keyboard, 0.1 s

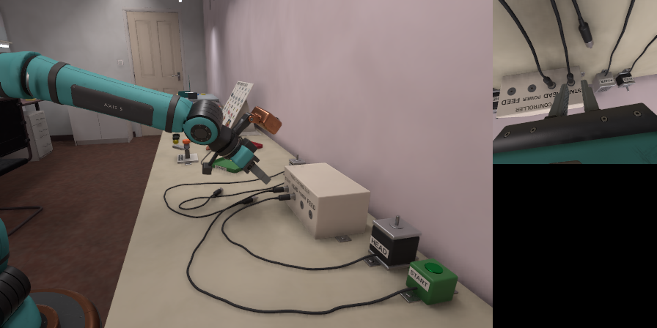R 43 279 722, 64 72 26, -37 0 93, 24. Camera 369, 0 32 95, 100 1 0

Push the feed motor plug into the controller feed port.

> a17 s1 q3
